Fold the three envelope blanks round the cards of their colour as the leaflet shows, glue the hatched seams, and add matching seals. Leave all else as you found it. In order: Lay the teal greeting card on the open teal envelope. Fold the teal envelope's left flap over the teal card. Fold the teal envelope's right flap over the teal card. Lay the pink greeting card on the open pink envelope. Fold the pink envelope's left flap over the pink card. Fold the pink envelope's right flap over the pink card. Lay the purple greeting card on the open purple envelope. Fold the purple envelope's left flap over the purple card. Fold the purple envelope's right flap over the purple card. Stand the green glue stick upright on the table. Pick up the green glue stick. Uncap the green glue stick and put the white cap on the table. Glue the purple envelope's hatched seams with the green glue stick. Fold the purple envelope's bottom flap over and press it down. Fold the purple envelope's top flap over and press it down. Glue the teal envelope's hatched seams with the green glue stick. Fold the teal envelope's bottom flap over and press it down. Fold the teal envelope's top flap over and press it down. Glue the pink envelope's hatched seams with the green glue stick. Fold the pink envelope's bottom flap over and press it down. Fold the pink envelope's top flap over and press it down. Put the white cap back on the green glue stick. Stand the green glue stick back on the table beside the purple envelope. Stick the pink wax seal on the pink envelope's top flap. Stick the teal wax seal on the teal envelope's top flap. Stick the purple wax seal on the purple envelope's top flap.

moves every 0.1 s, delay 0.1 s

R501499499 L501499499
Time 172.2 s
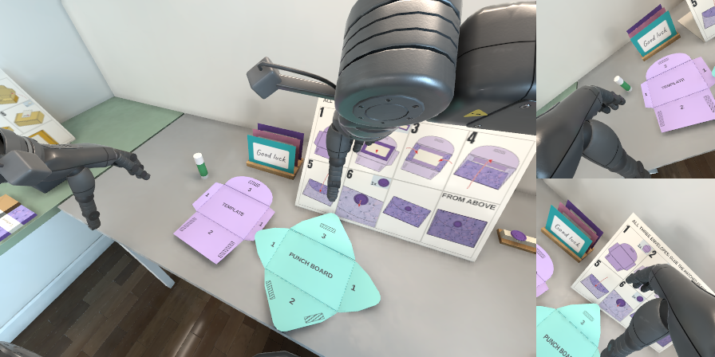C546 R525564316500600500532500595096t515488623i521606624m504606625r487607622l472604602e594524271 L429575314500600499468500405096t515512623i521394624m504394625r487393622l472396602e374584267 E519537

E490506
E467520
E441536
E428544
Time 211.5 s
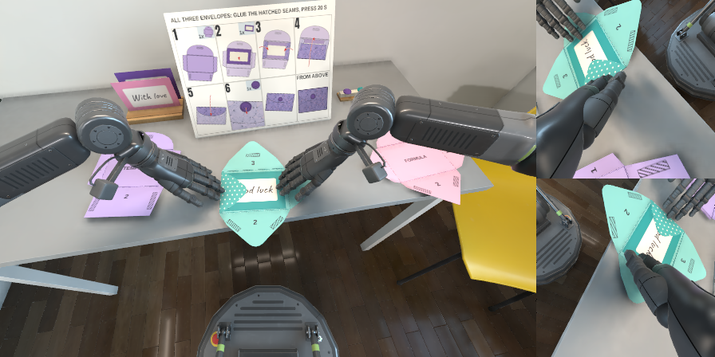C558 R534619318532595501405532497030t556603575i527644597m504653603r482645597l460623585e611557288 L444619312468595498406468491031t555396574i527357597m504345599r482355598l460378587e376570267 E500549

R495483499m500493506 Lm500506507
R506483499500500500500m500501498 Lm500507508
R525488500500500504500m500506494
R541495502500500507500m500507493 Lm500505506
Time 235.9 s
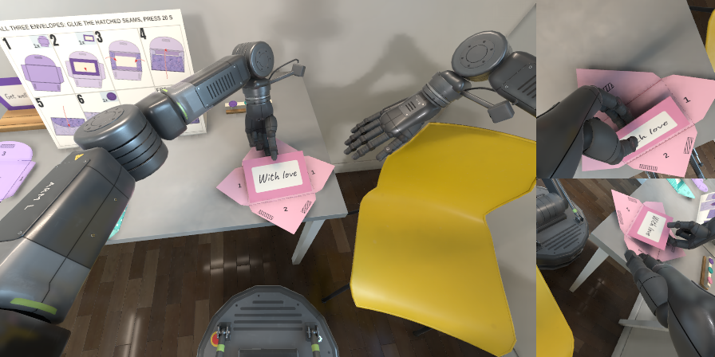C558 R575607337517598503403518483030t556603575i527644597m504653602r482645597l460623585e622555274 L503613337520546413507411454015t515468624i524438625m506438625r490459561l479461555e444567307 E500549

R452500489502500489500 L496469509514501502500r500501503e488477503
R453500489502500489500 L495457502512502502500r500500502
R471499493502500493500 L488467494510507499500
L481487488509512497500r500499502
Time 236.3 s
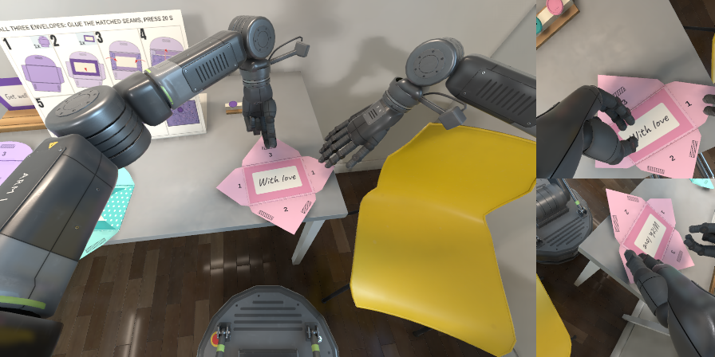C558 R558608334532595506407533484030t556603575i527644597m504653602r482645597l460623585e616553282 L502602341517561423509421439016t515468624i523438625m506438625r490461564l478461560e439559308 E500549

R499500499 L477499486508515496500
R500499499 L477502486507516496500
L475504485507516495500
L475504485507516495500
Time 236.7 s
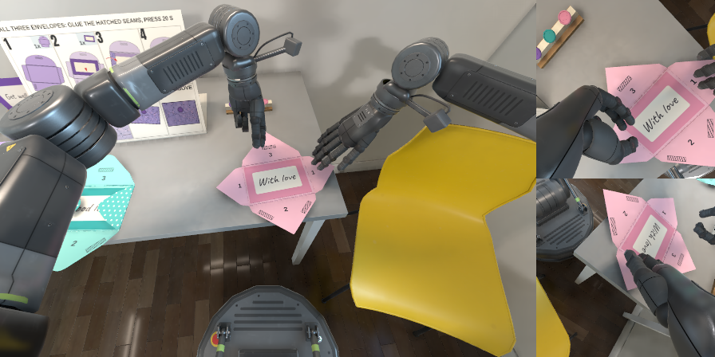C558 R556608333534594506407534484030t556603575i527644597m504653602r482645597l460623585e615553283 L493600337505570429492429430016t515468624i523438625m506438625r490460566l478461560e425559306 E500549

L475504485507516496500
L476503486507516496500
L476503486508516496500
L475504485508516496500e470502485
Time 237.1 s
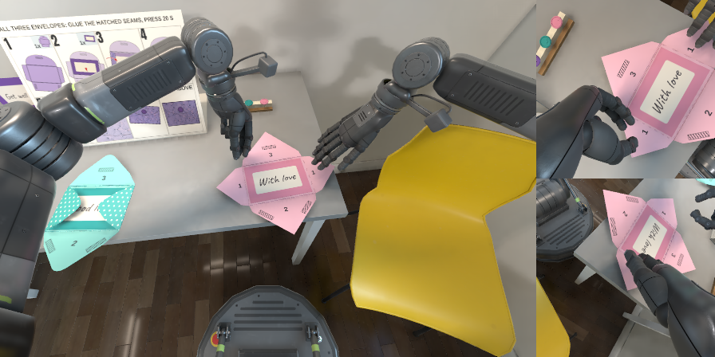C558 R556608333534594506407534484030t556603575i527644597m504653602r482645597l460623585e615553283 L482603331494578437470439427016t515468624i523438625m506438625r490460566l478461560e412562301 E500549

L475504485507516495500
L475503485507516495500
L476503485507516496500
L476504485507516496500
